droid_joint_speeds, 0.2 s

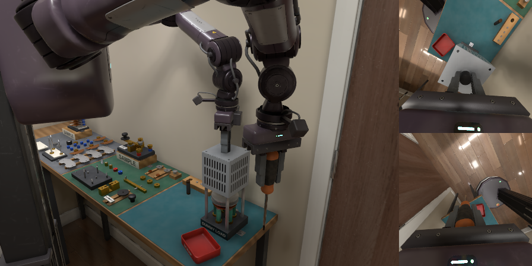R joints 116 53 -127 115 -69 7 -122, 431 -250 334, 0 0 -100, -100 -1 0, 29. L joints 101 13 -116 95 -65 8 135, 455 26 290, 0 0 -100, 60 80 0, 25. Torso joints 943. Base. Camera 116 -721 647, 30 88 -36, 94 -33 -1

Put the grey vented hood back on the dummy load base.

[-0.02, 0.00, -0.01, -0.02, 0.02, -0.01, -0.01, 1.00, -0.18, 0.02, 0.10, -0.09, -0.09, -0.13, -0.10, 1.00, 0.007, 0.000, 0.000, 0.00]
